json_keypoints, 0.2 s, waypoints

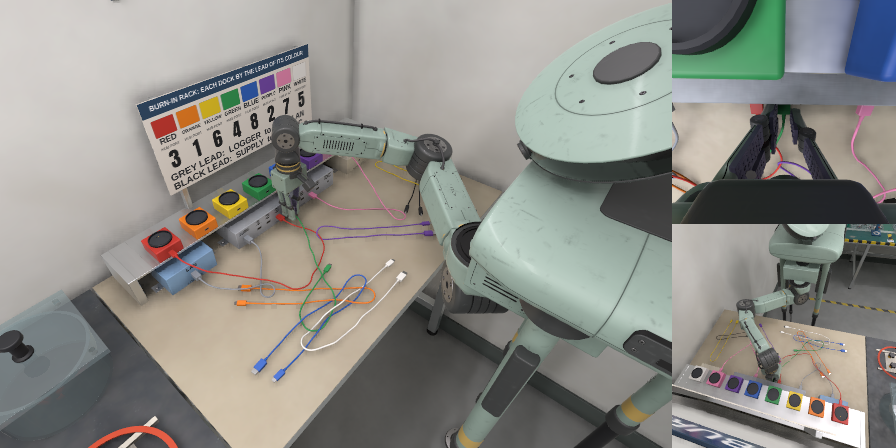R 761 -12 890, 3 0 -100, 2 -100 0, 15. Base. Camera 123 525 1582, 49 -56 -67, -76 -66 -1
{"arm": {"points": [757.5, -11.8, 1009.5, 760.9, 5.5, 889.5, 761.7, -29.3, 889.5]}, "base": [0.0, 0.0, 0.000]}

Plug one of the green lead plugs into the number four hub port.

{"arm": {"points": [762.2, -12.4, 1009.4, 766.7, 1.8, 889.5, 767.2, -26.3, 889.5]}, "base": [-0.3, -0.4, 0.000]}
